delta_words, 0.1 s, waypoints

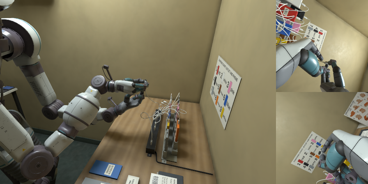R 51 327 790, 89 1 46, 46 0 -89, 2, tips 25 42 134, 27 73 135, 9 56 79. L 4 387 808, 29 -86 -42, -93 -15 -35, 13, tips 21 -35 153, 23 -82 155, 9 -54 93. Base. Camera 718, 1 44 90, 100 -2 0

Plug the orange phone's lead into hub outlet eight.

R left 7 down 22 away 5 tipaway 0 close 2t501509496i501492495m500500500 L right 2 near 2 tipaway 0 close 1t500500500i499500500m500499499 B500501500
